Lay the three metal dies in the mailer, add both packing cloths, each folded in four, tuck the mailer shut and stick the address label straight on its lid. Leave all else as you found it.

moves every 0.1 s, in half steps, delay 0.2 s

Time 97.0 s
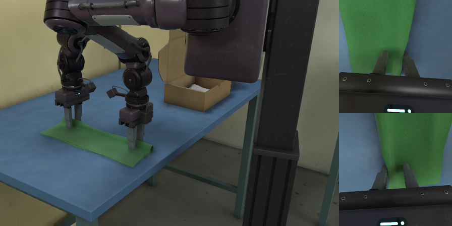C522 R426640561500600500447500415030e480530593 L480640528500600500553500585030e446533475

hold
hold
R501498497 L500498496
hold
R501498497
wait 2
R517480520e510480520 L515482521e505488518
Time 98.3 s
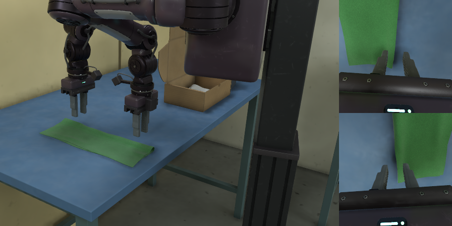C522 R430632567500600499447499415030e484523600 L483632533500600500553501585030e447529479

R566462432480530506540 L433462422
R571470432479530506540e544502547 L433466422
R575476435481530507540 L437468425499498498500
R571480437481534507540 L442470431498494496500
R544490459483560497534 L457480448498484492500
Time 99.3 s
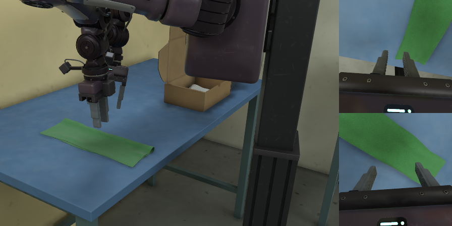C522 R453615545487597480401486499080e500524618 L457613503510599500533496594030e443514437

R504498500492560488500 L490494485498480492500
hold
R502498499499504498500 L503498501500500500500
L503500501
hold
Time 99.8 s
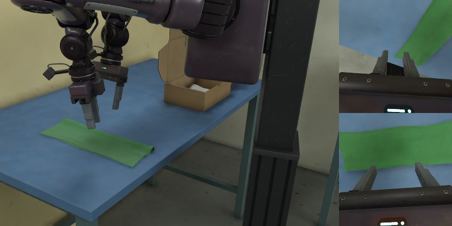C522 R453615545487597479415500553080e502527619 L454612499518598502515496599030e444516430

R500504496 L501500497500498500500
R493530486 L495496489499486494500
R486558473 L486494480500472487500
R484570468 L478494475499466485500
R482570469501498502500 L480494474499466485500
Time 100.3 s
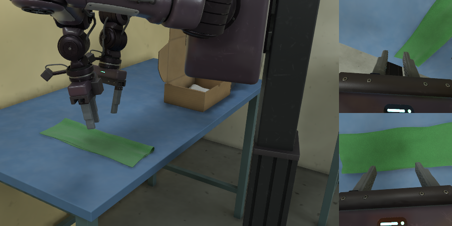C522 R452620543487597479415500553080e500529617 L453611498521598503507496600030e445516429

R485564474 L481492476499466485500
R493556481e481526472 L482492478499466485534e511502477
R497546490 L483492480499468485500
R501538497 L485494479498470487500
R503522501 L491496487498480492500
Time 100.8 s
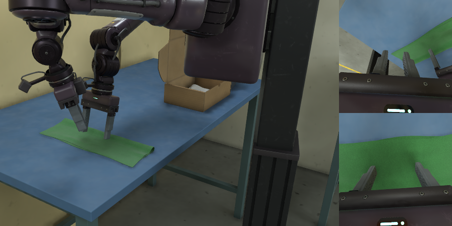C522 R448637536487597479415500552080e492539609 L446609492533594511474498597030e448518419

hold
hold
R501502502500500500490
R503502501500500500490
R503502501500500500490
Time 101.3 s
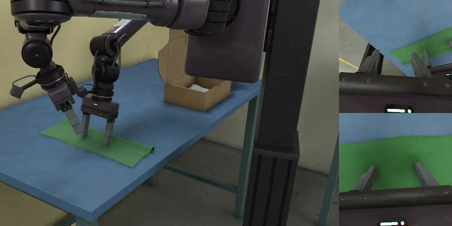C522 R448641536487597479415500552080e492541607 L445609489536592514463500593064e449519416

hold
R504502503500500500490
R504502503500500500490
R503502501500500500490
R503502501500500500490
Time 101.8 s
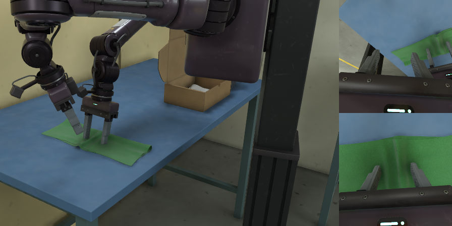C522 R447641536487597479415500552060e492541607 L444609489536592514463500593064e449519416

R503502501500500500490
R503502501500500500490
R503502501500502500490
R504502503500502500490
R504502503500500500490
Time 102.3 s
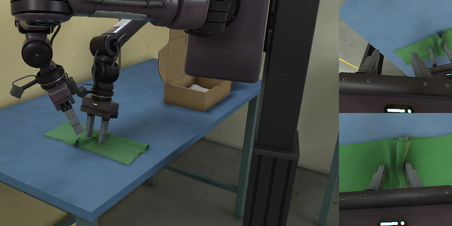C522 R447641536487597479415500552034e492541607 L444609489536592514463500593064e449519416

R503502501502500499490
R503502501502500499490
R503502501500500500490
R504502503500500500494
R504502503500500500494
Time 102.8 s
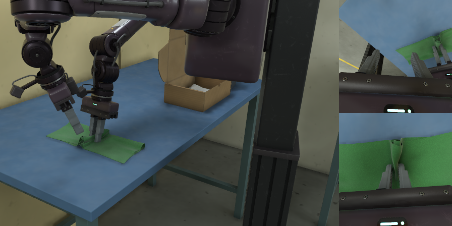C522 R447641536487597480415500553012e492541607 L444609489536592514463500593064e449519416

hold
hold
hold
R504502500500500500490
hold
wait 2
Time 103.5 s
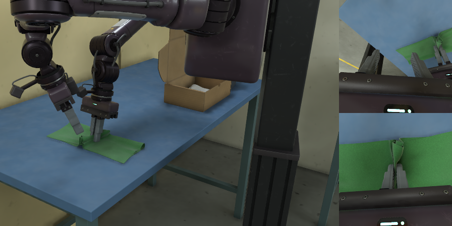C522 R447641536487597479415500553005e492541607 L444609489536592514463500593064e449519416

R504498500
R504494500
R503494501
hold
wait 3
L503500501
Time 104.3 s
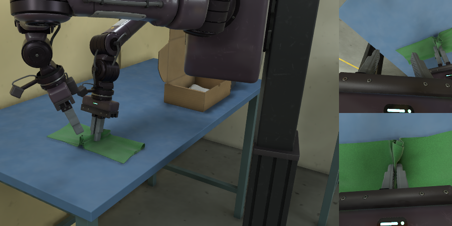C522 R448640536487597479415500553005e492541608 L444609489536592514463500593064e449519416

R501500502 L504500503
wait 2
R503498501
hold
R503482501 L497496495504492498500
R503456501 L491494487508478494500
R502432499 L485494479511470490500
R501420497e501460511 L483494475511466490500
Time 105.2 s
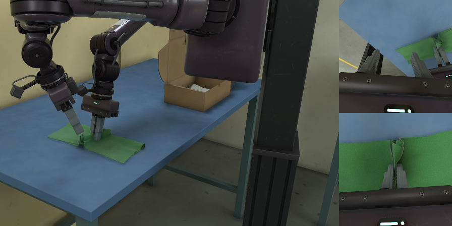C522 R448639536487597479415500553005e492540608 L444609489537592516461500592064e450519415

R503416501e499454507 L484494477512466489500
R503414501e502456508 L483494480512466489500
R503414501e500456504 L482492478511466490500
R503416501 L482492478511466490500
R503434501 L487494484510474493500
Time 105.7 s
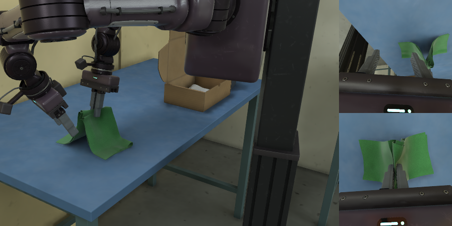C522 R448618536487597479415500553005e493529611 L439607483537585537434496575064e458523402

R503468501 L495496494
L502500499
hold
R501500502
R503498501 L503498501
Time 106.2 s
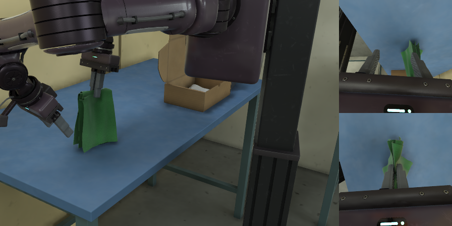C522 R448605536487597479415500553005e494523612 L436607480534580549422495562064e464525396

L503498501500498500500
L502498499502496499500
L493496490504484495500
L484492481509472491500
L481492476511466490500
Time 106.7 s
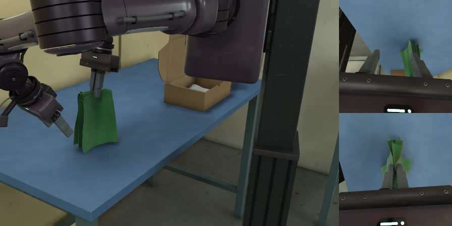C522 R448605536487597479415500553005e494523612 L436607480533580549421495561064e465525395

L481492476511466490500
L479492477512466489500
L481494480512470492500
L490496489507482496500
L499496498502494499500
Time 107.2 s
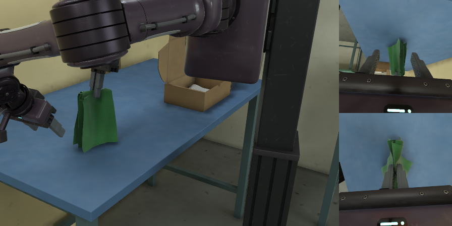C522 R448605536487597479415500553005e494523612 L430605473523572566406499534064e474527388

hold
hold
hold
hold
R503494501e496496497 L503496501e493490504
